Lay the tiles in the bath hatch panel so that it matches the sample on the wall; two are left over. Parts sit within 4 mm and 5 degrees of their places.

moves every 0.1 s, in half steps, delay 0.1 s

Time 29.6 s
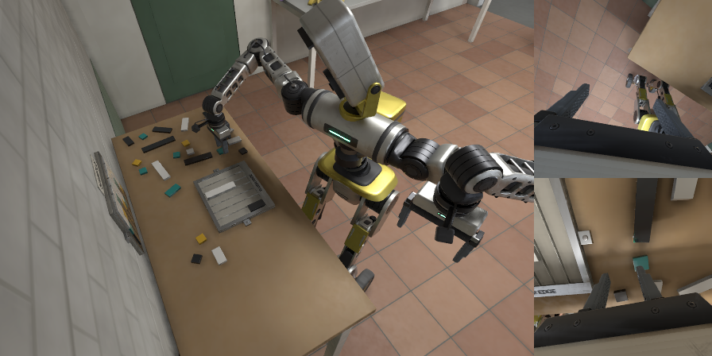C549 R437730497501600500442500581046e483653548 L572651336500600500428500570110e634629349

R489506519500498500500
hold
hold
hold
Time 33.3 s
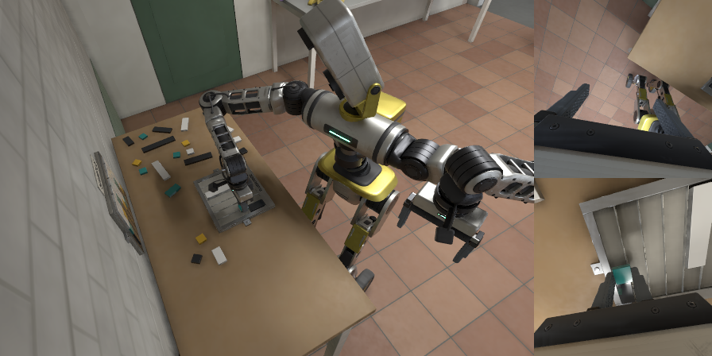C549 R462734421499600500453499588029e440671489 L572651335500600500428500570110e634629349

R500500500
hold
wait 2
R500506500
R501512502
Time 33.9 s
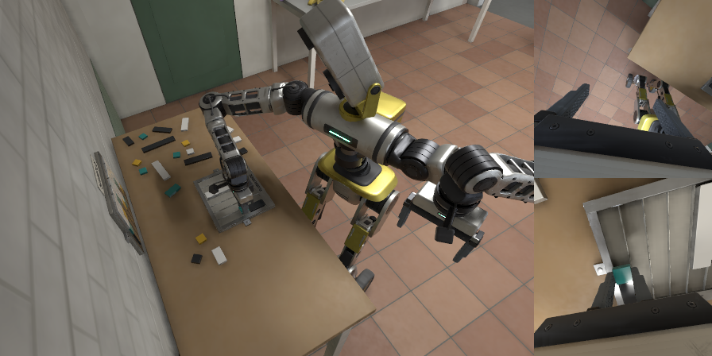C549 R463734420500600500453500588029e440672488 L572651335500600500428500570110e634629349

R505512502
R509508504
R506510504
R501514502502502499500
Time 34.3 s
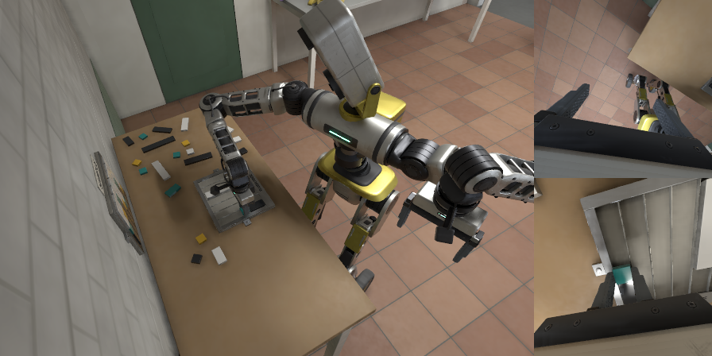C549 R464736421500600500453500588029e440673488 L572651335500600500428500570110e634629349

R500510500
R500504500
hold
hold
R500500500
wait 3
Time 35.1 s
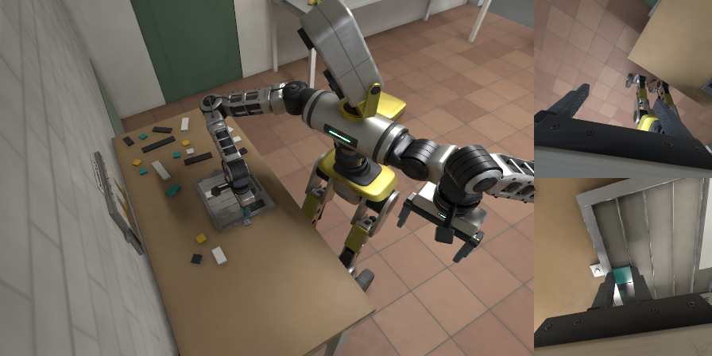C549 R464738421500600501454499589029e440673488 L572651335500600500428500570110e634629349

R500500500500500500510
R500500500500500500509
hold
hold
R500496500
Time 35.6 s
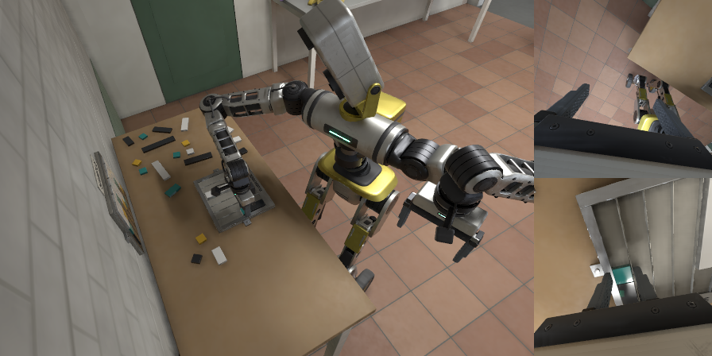C549 R464738421500600501454499589038e440673488 L572651335500600500428500570110e634629349

R500486500
R499476507500500500508
R495468521500504500500
R489466544500512500500
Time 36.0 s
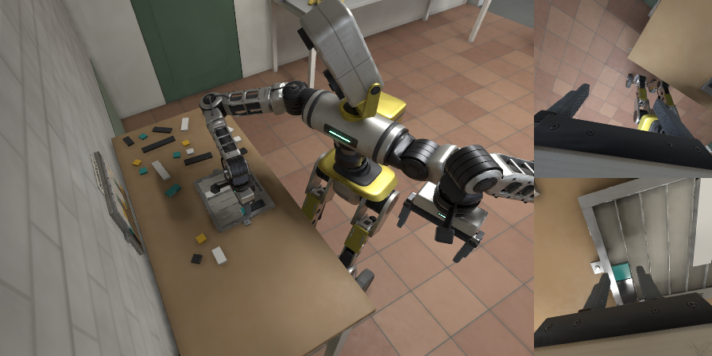C549 R464734422500600501454499589046e440672489 L572651335500600500428500570110e634629349

R479474578500522500500
R471486607500528500500
R467492626500532500500
R467496633500534500500
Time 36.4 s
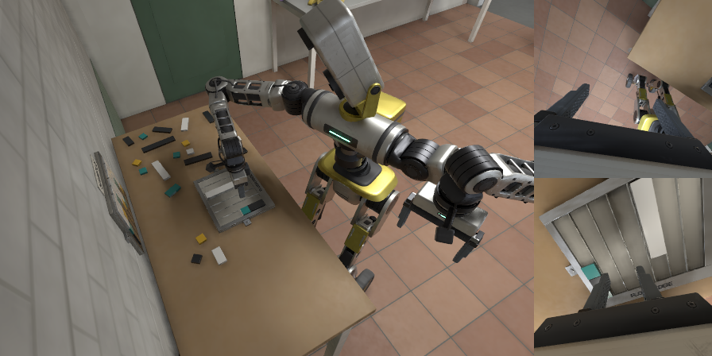C549 R459729440500600500470500595046e444668507 L571651336500600500428500570110e634629349

R465498634500534500500
R463500635500534500500
R464500637502536499500e613460600
R464500637503536501500e614466579
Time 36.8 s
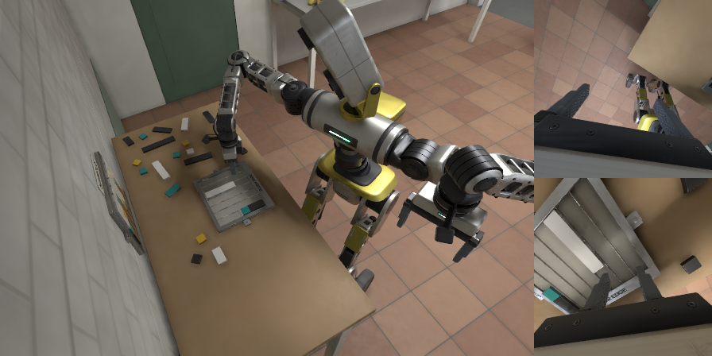C549 R451729470500600500495500600046e463659536 L572651336500600500428500570110e634629349

R465500634501536502500e608468558
R466500636500536500500e600474543
R464498637502534499500e585480531
R464500637502534499500e568486519
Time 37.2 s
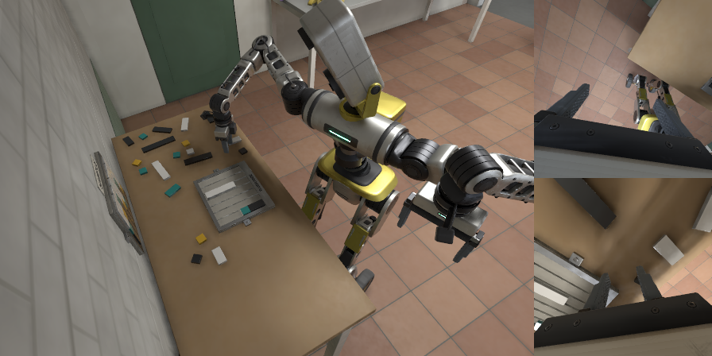C549 R444729499500600500522500598046e487652550 L572651335500600500428500570110e634629349

R463504635501536502500e550492511
R466506632501534502500e535498507
R468508624503532501500e521506505
R474510603502528499500e505504502
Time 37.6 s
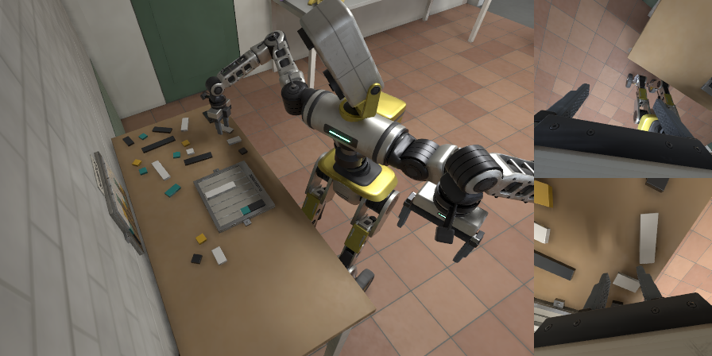C549 R436730528500600500546500589046e499650553 L572651336500600500428500570110e634629349

R480510571500518500500e498508501
R489508539501510502500e496506500
R495504516
hold
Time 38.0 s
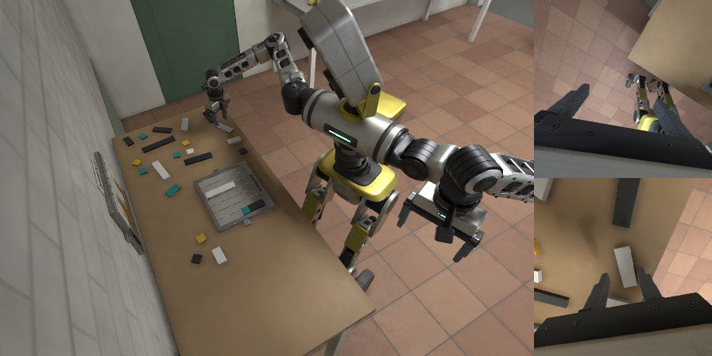C549 R433731541500600500557500582046e500652553 L572651336500600500428500570110e634629349

hold
hold
hold
R508518498
R514536497
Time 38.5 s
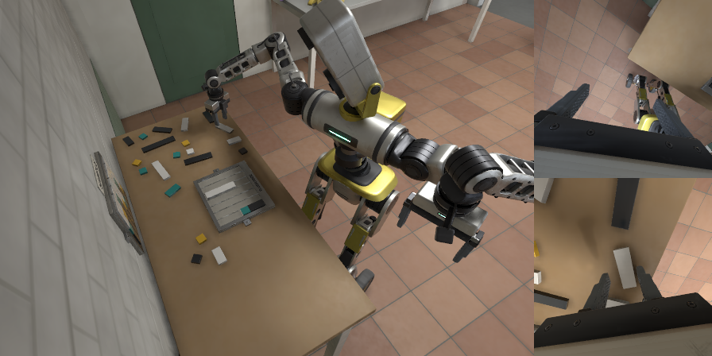C549 R433731542500600500557500582046e500652553 L572651335500600500428500570110e634629349

R511540499500498500500
R504532498
R500520500
R500510500500500500477
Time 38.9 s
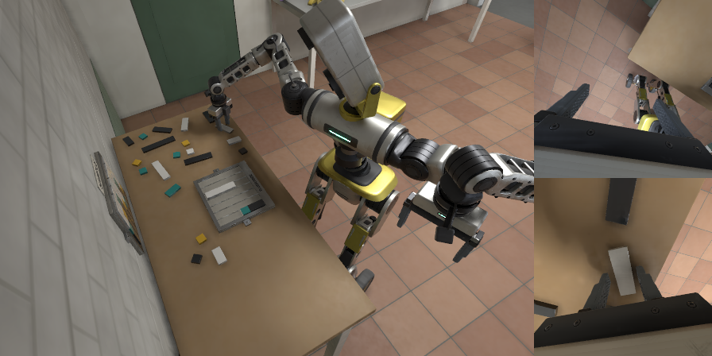C549 R435739541500600500556500583046e499653553 L572651336500600500428500570110e634629349

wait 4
R500500500500500500490
hold
hold
R500488500
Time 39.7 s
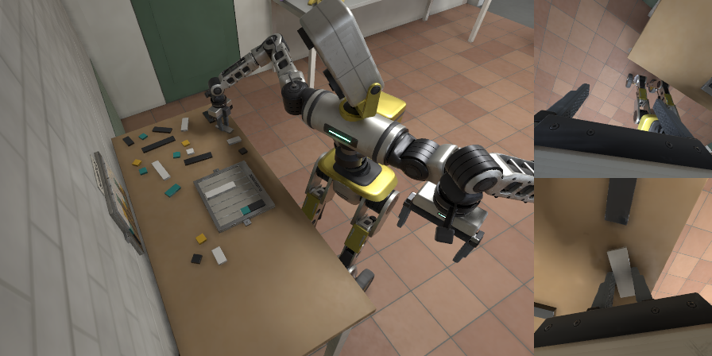C549 R435740541500600500556500583029e498653553 L572651335500600500428500570110e634629349

R501474497
R502460486500498500500
R503452467499492498500
R508460436499484498500e502492499
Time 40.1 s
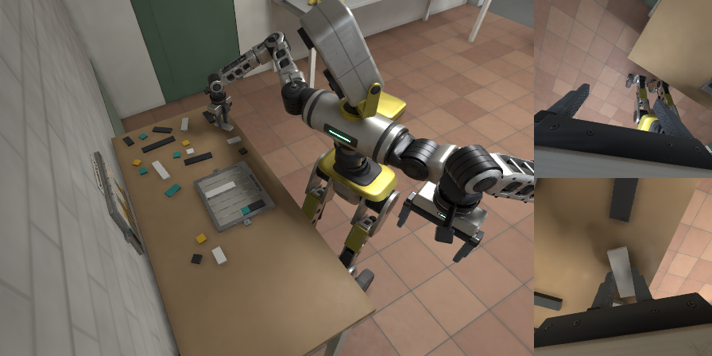C549 R435734539500600500555500584029e500651553 L572651336500600500428500570110e634629349

R511476407500478500500e490500498
R514488385500472500500
R515494374500470500500
R516498371500468500500
